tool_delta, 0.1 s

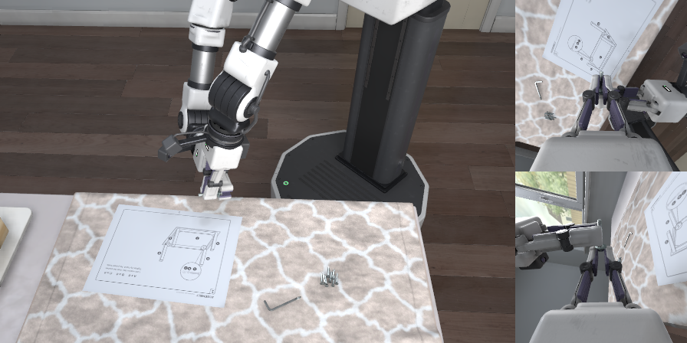R -77 733 627, 33 -1 -94, -23 97 -9, 10. L -103 713 608, -27 96 -10, -34 0 94, 5. Camera 1598, -1 74 68, 100 2 0

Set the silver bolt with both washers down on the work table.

R500500500500500500519 L500499500500500500495
